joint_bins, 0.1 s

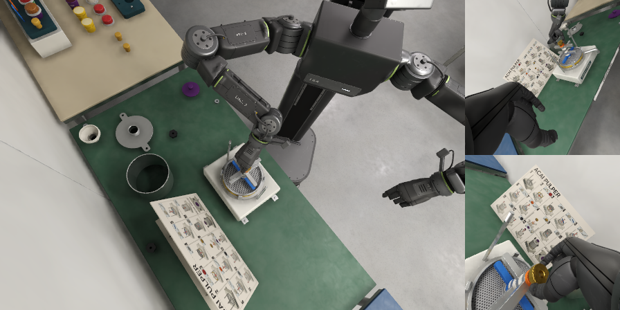R joints 110 51 -119 128 53 -78 105, 479 -201 984, 0 0 -100, 93 -36 0, 17, tips 11 19 104, 13 59 105, 6 37 53, -8 34 48, -18 35 43. L joints 83 71 -66 113 106 -72 -18, 463 238 1102, 0 0 -100, -50 87 0, 22, tips 12 -15 104, 12 -63 105, 5 -36 62, -8 -34 55, -18 -33 50. Torso joints 734. Base. Camera 789 -224 1844, -36 -4 -93, -29 95 7

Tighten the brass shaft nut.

128 129 128 128 128 129 128 6 128 128 128 128 128 128 128 129 127 128 129 127 128 128 128 128 128 128 128 128 128 128 71 128 128 128 128 128 128 128 128 128 128 128 128 128 128 128 128 128 128 128
